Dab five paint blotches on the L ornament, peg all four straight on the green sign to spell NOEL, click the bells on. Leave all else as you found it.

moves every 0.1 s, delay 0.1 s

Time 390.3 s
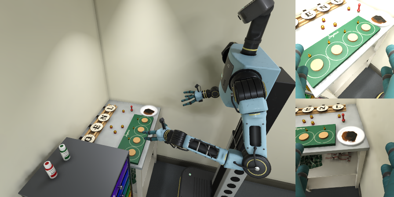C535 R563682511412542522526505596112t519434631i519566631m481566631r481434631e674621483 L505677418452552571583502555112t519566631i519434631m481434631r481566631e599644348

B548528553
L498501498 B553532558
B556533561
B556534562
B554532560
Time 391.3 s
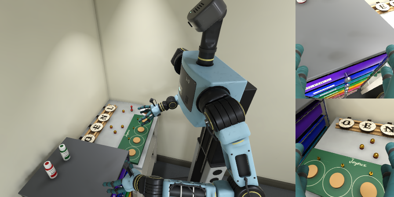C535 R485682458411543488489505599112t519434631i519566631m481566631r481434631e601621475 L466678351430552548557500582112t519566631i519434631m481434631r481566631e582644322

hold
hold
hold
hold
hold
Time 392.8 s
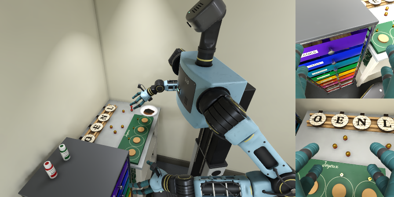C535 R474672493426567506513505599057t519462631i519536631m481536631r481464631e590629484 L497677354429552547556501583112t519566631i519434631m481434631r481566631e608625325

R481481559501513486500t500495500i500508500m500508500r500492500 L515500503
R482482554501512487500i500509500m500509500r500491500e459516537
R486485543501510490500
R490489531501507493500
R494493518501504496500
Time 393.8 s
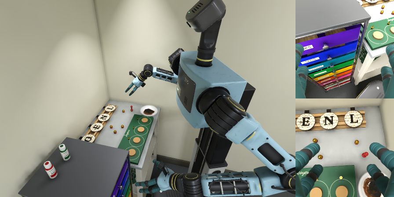C535 R467664516442579518530500595069t519457631i519543631m481543631r481457631e573636499 L501677355429552547556501583112t519566631i519434631m481434631r481566631e611622325

R499502500 L500502500
R500507500e500507501 L500507500e500508502
R500515499e500515501 L500515500e500516502
R500523499e500523500 L500523500e500524501
R500529499e500527499 L500530499e499527500
R500532500e501528498 L500532499e499529500
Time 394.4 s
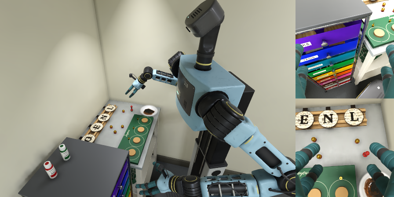C535 R467671516442579518530500595069t519457631i519543631m481543631r481457631e573642499 L501684355429552547556501583112t519566631i519434631m481434631r481566631e611629326

R500530500e501528499 L500530499e499528500
R500529500e500527499 L500528500e500528500
R500527500e500527500 L500527500e500527500
R500527500e500527500 L500527500e500527500
R500526499e500527500 L500526500e500527500
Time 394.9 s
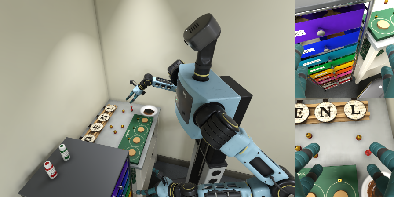C535 R467684516442579518530500595069t519457631i519543631m481543631r481457631e573654499 L501697355429552547556501583112t519566631i519434631m481434631r481566631e611641326

R500526499e500527500 L500527500e500527500
R500526499e500527500 L500526500e500527500
R500523500e499526501 L500523499e501526500
R500516500e499521502 L500516499e501520500
hold
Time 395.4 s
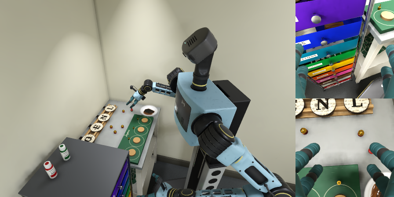C535 R467694516442579518530500595069t519457631i519543631m481543631r481457631e573666499 L501707355429552547556501583112t519566631i519434631m481434631r481566631e611652326

hold
hold
hold
R497506508500500498500t500509500i500491500m500491500r500509500
R494513518499499497500t500511500i500488500m500488500r500512500
R490522532499498494500t500511500
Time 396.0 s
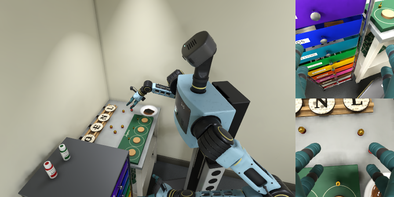C535 R466696517443580518530500596062t519461631i519540631m481540631r481460631e573667500 L501708355429552548556501583112t519566631i519434631m481434631r481566631e611653326

R488529543498497493500t500512500i500488500m500488500r500512500
R486532549498497492500t500504499i500495499m500495499r500505499
R487530548498498492500t500515496i500478494m500478494r500522494e472493525
R489524540t500504500i500495500m500495500r500505500
R493517530t500511498i500484496m500484496r500516496
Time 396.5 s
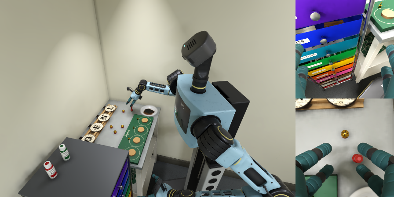C535 R460709537451587513526500597023t519479629i519519629m481519629r481481629e561665510 L501708355429552547556501583112t519566631i519434631m481434631r481566631e611653326

R496509517t500498502i500503502m500503502r500497502
R499503507501500500500i500504502m500504502r500496502
Ri500507502m500507502r500493502
hold
Rt500499500 L500500500
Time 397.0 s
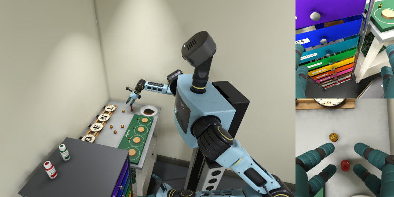C535 R459712542452587513526500597028t519478631i519522631m481522631r481478631e558665511 L501708355429552547556501583112t519566631i519434631m481434631r481566631e611653326

hold
hold
R500508500
R500516501
R500520501
R500519500
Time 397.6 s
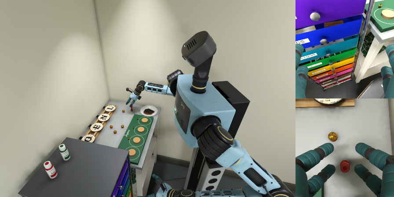C535 R459716542452587513526500597029t519477631i519523631m481523631r481477631e558665511 L501708355429552547556501583112t519566631i519434631m481434631r481566631e611653326

R500513500
hold
hold
Rt500505500i500496500m500496500r500504500
hold
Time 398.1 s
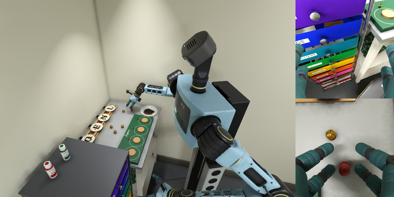C535 R459719542452587513526500597028t519478631i519522631m481522631r481478631e558666510 L501708355429552547556501583112t519566631i519434631m481434631r481566631e611653326

Rt500505500i500496500m500496500r500504500
Rt500505500i500496500m500496500r500504500
Ri500496500m500496500r500504500
Rt500503499i500496499m500496499r500504499
Rt500512495i500483493m500483493r500517493
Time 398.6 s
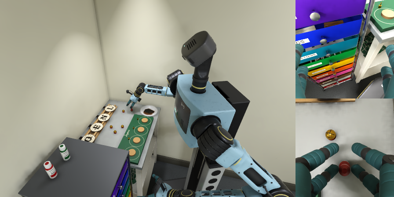C535 R459719542452587513526500597016t519485631i519517631m481517631r481483631e558666510 L500708355429552547556501583112t519566631i519434631m481434631r481566631e611653326

Rt500504498i500495498m500495498r500505498
R500498499t500509497i500487495m500485494r500515494
R500492499t500494503i500507504m500500501r500500501
R500486499
R500482499m500500502
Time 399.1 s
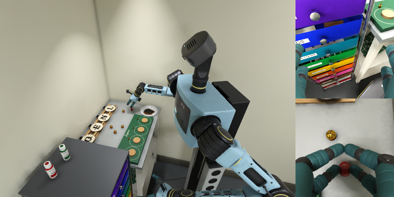C535 R459717542452587513526500597006t519489630i519511630m481516631r481484631e558666510 L500708355429552547556501583112t519566631i519434631m481434631r481566631e611653326

R500483499t500497501r500502501
R500488500m500498500
hold
Rm500497499
hold
